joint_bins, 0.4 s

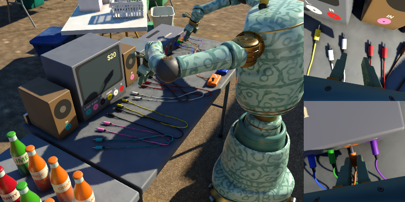R joints 109 50 -116 84 -114 60 -158, 643 -346 48, 37 0 -93, 0 -100 0, 11. L joints 102 58 -100 110 90 -79 81, 564 283 75, 38 -1 -93, 2 -100 2, 32. Torso joints 231. Base. Camera -148 1225 804, 47 -66 -59, -83 -55 -4

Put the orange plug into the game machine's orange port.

123 116 132 105 139 128 113 0 128 128 128 127 128 128 128 75 128 128 128 128
